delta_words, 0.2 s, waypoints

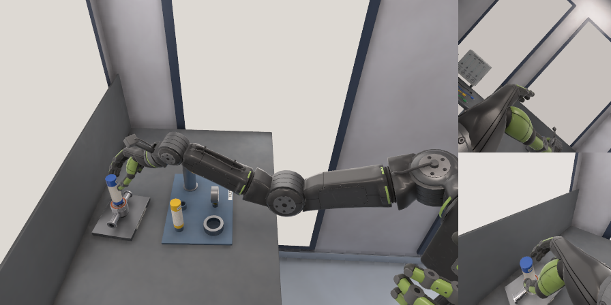R -310 692 691, -59 75 -29, -46 -2 89, 45, tips 14 18 124, 24 78 126, 6 77 125, -9 40 61, -21 40 55. L 233 347 222, -57 2 82, 80 23 55, 96, tips 15 12 123, 21 -106 124, 4 -106 125, -13 -107 122, -28 -104 102. Base. Camera 851, 0 65 76, 100 0 0

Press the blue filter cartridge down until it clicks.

R right 30 up 3 away 18 ccw 1 open 18t500491500i500508500m500509500r500500502l501500501 L right 0 B500500500
